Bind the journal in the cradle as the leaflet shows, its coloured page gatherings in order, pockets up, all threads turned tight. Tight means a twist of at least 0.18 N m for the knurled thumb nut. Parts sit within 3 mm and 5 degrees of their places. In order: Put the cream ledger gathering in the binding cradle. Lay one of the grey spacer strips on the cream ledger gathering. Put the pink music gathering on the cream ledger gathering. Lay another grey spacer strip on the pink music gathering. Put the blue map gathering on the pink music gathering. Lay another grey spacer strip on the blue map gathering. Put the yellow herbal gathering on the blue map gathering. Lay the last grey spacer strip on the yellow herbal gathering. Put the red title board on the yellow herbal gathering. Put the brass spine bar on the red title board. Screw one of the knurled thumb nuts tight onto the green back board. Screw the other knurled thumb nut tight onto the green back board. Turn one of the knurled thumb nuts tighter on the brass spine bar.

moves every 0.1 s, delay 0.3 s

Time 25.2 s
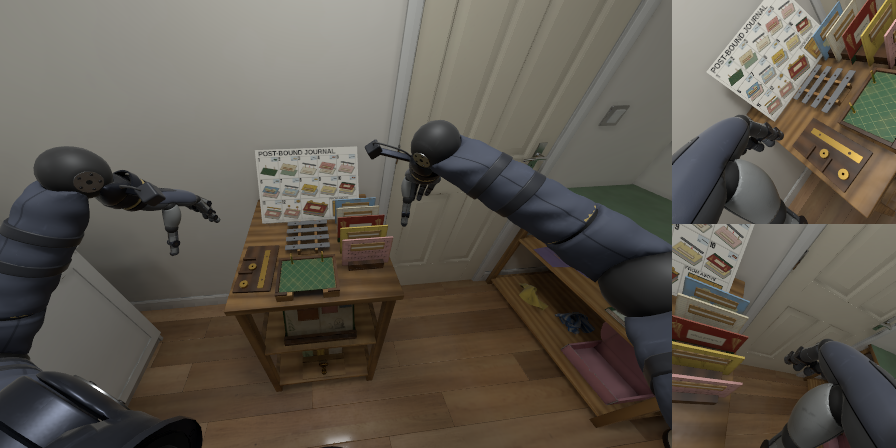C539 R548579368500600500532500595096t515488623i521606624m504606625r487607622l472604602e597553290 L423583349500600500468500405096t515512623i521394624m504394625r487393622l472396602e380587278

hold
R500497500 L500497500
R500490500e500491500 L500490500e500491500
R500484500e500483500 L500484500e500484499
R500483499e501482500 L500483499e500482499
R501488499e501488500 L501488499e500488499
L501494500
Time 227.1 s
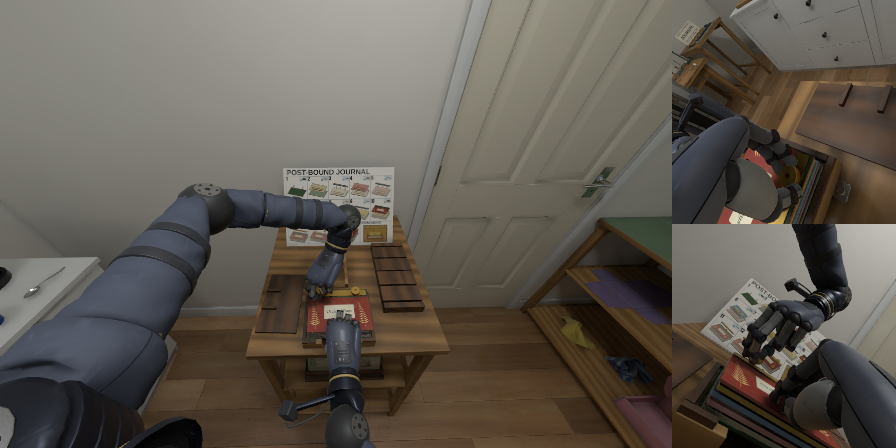C539 R502637323498569572498428569000t512549621i521550625m503553627r487546621l472549609e549635205 L492634346501600499568500574016t516470624i524439625m506438625r490457556l478458551e446557336

hold
L500500500501499500500t500487496i499507498m500507497
L500500500501496500500t500501500i500501500m500501500
L500500500501491500500t500501500i500498500m500499500
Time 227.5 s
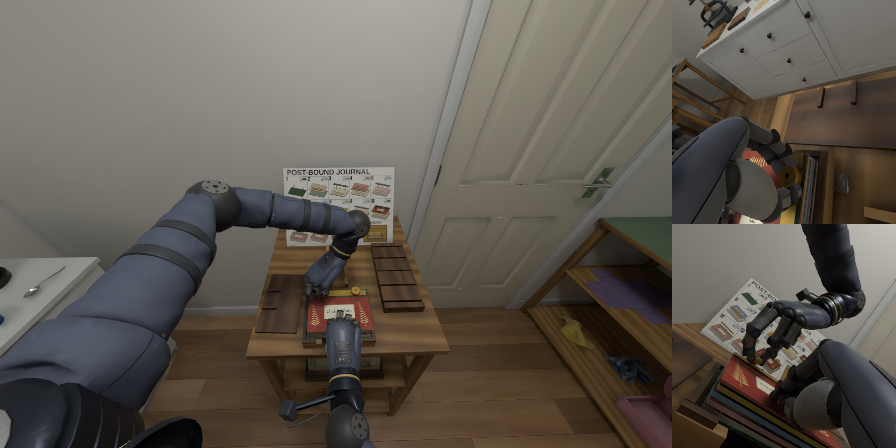C539 R503637323498569572498428569000t512549621i521550625m503553627r487546621l472549609e549635205 L492634346500600499580501560016t516470624i524439625m506438625r490457556l478458551e448556336

L500500500500484500500t500502500i500497500m500497500e496501500
L500499500500467500500t500503500i500496500m500496500
L500498501500451500500t500504500i500495500m500495500r500501502l500501501e476505497
L499499501500444500500t500503500i499496500r500503503l501503503
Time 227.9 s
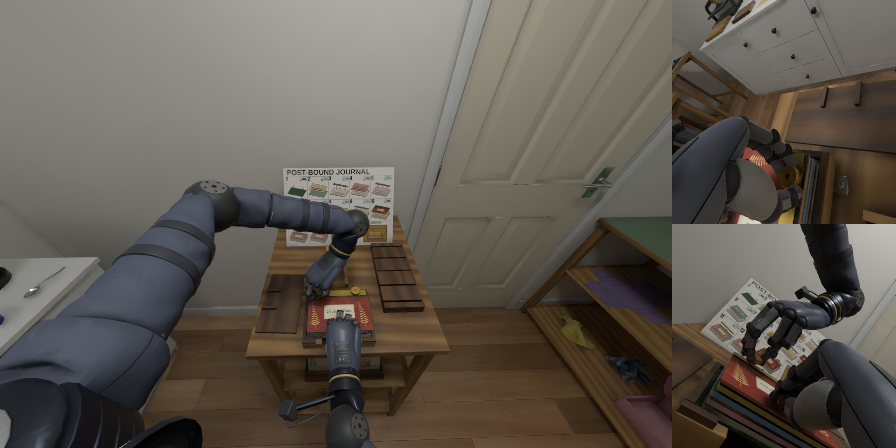C539 R502637323498569572498428569000t512549621i521550625m503553627r487546621l472549609e549635205 L492634346500600500576500565020t515472624i525438625m506437626r490457556l478458551e447556336

L499500500500443500500t500501500r500502506l500501504e462503493
L499500500500443500500r500501504l500501503
L500499500500442499500l500499504e451498485
L500500500500442499500r500500502l501501504
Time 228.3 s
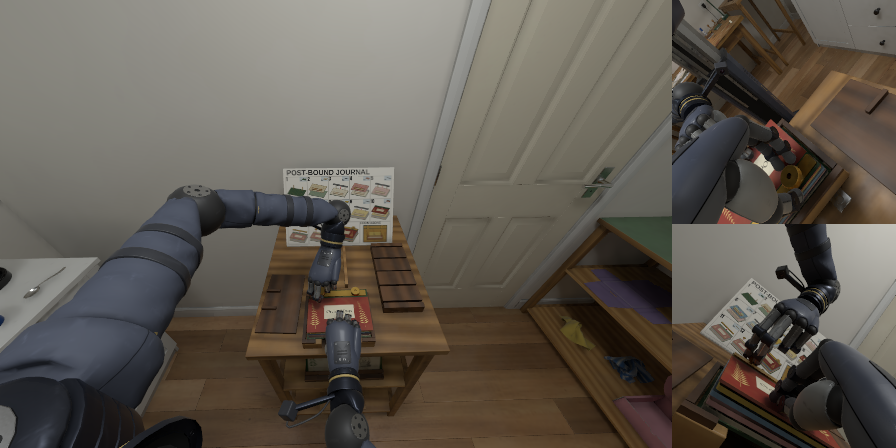C539 R502637323498569572498428569000t512549621i521550625m503553627r487546621l472549609e549635205 L492634346500600500520500598028t515476624i525432625m506432625r490459557l478459552e438559335

L499500500500443500500l501501504e453495479
L499501500500446500500r500500502
L500500500501449499500r500500502e466487481
L501500499501458499500r500500502
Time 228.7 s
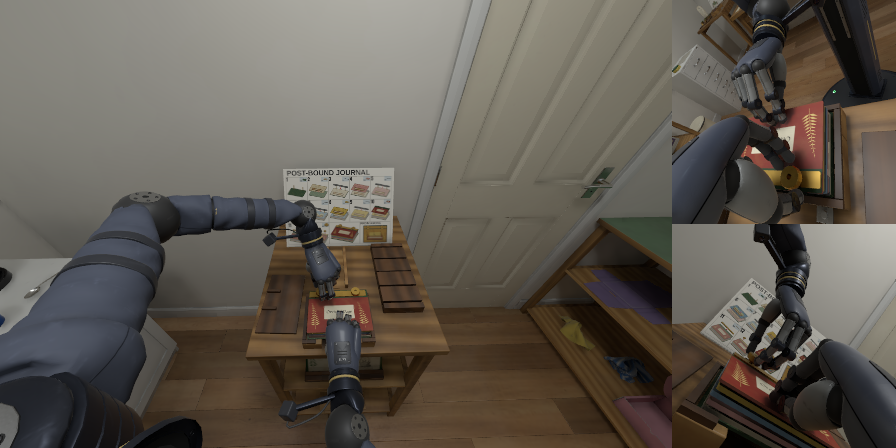C539 R502638323498569572498428569000t512549621i521550625m503553627r487546621l472549609e549635205 L492634346500600500438500578029t515476624i524431625m506431625r490460562l478460557e418559329

L501499499500469499500r500500502
L501500500500475500500r500500502
L500501500500476500500
L500500499500476500500e497491497
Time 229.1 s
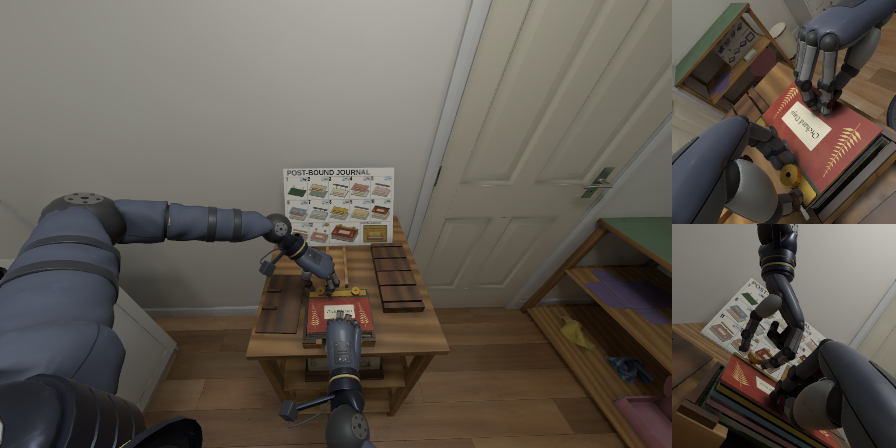C539 R503637323498569572498428569000t512549621i521550625m503553627r487546621l472549609e549635205 L492634346500600500401500515029t515475624i524431625m506431625r490460564l479461559e404553321

L500500499500476500500e495502496
L501500500500475500500
L500500501500474500500
L500500502500474500500
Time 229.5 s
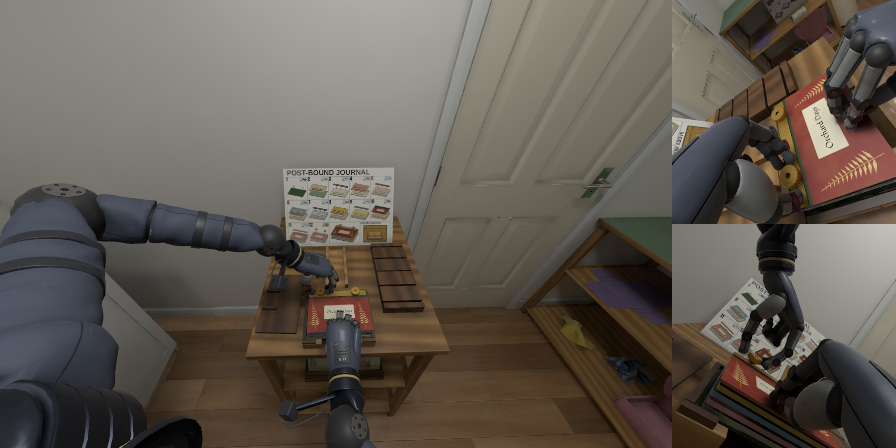C539 R502637323498569572498428569000t512549621i521550625m503553627r487546621l472549609e549635205 L492634346500600500403500477029t515475624i524431625m506431625r490460566l479461559e402549319

L500500501500470500500
L501500501500462500500
L501500501500455500500e518516513
L501500501500450500500
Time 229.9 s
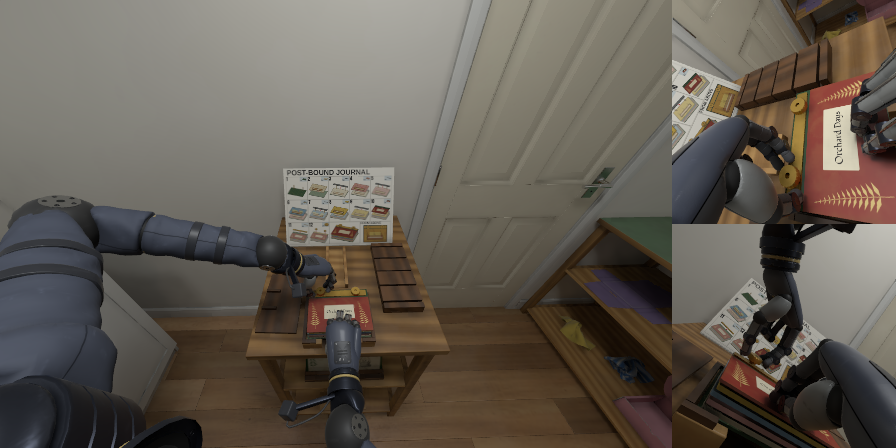C539 R502637323498569572498428569000t512549621i521550625m503553627r487546621l472549609e549635205 L492634346500600500418500443029t515475624i524431625m506431625r490460566l479461559e400554318

L501500501500445501500e543515525
L501501501500443501500
L502501501500442501500e552518521
L501502500500442501500e551514517
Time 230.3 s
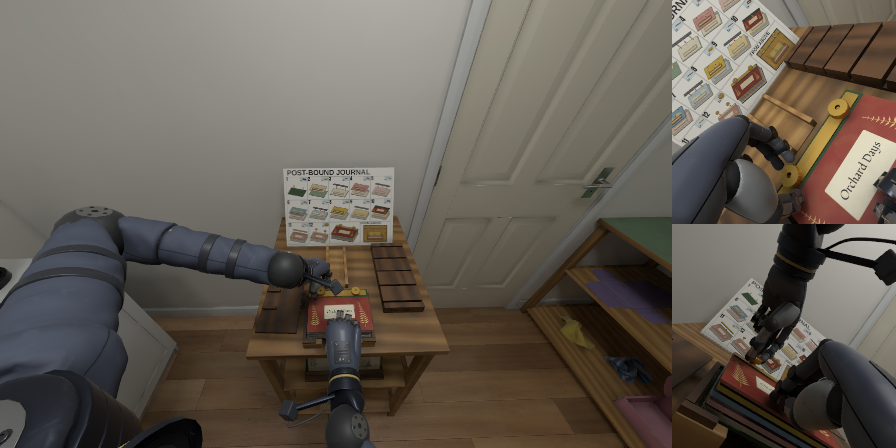C539 R503637323498569572498428569000t512549621i521550625m503553627r487546621l472549609e549635205 L492634346500600500470500405029t515475624i524431625m506431625r490460566l479461559e407561323

L501502499499443501500e549498515
L501502500499443501500e548478514
L500501501499445501500e543469511
Re502500501 L500500500499464501500e525479505
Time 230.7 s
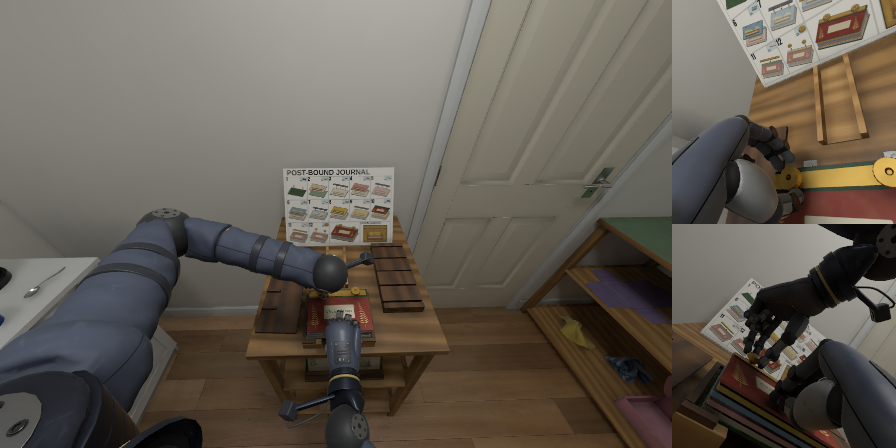C539 R502637323498569572498428569000t512549621i521550625m503553627r487546621l472549609e549635205 L492634346501600500554500416029t515475624i524431625m506431625r490460566l479461559e427568331

L500499500499486501500
hold
hold
L501500501500501500500t500497500i500502500m500504500e500496500
